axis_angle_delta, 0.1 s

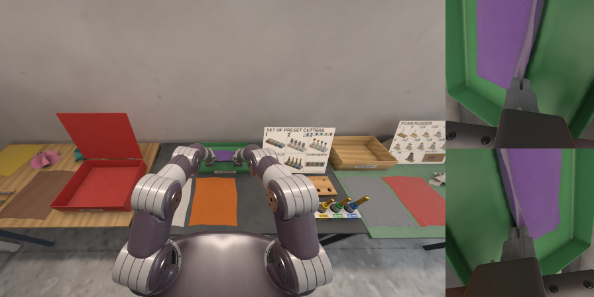R 626 -93 44, 52 1 -85, 85 1 52, 2. L 628 77 43, 51 0 -86, -86 1 -51, 2. Base. Head 0 48. Camera 23 0 838, 67 0 -74, 0 -100 0

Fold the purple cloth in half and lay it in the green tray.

right position: -0.9 0.0 -0.8; rotation: -0.02 1.00 0.03 0.6; gripper: 0.1
left position: -0.9 0.0 -0.8; rotation: 0.03 1.00 -0.05 0.6; gripper: 0.0
base: 0.0 0.0 0.0
